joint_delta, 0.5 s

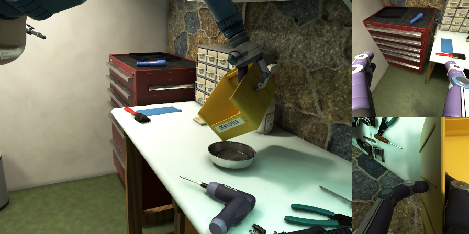R joints 153 70 84 -102 -69 -60, 444 -713 242, -7 -54 -84, 35 78 -52, 0, tips 0 19 124, 12 36 148, -12 36 147. L joints 169 71 134 25 21 -18, 567 261 355, 82 -34 -47, -44 -89 -12, 126, tips 0 75 145, 12 -74 147, -12 -74 147. Torso joints 824. Camera -464 -795 441, 88 35 -32, 37 -93 3

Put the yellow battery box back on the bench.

R355377447782614265500t500512483i500482497m500482496 L504510501517504477500
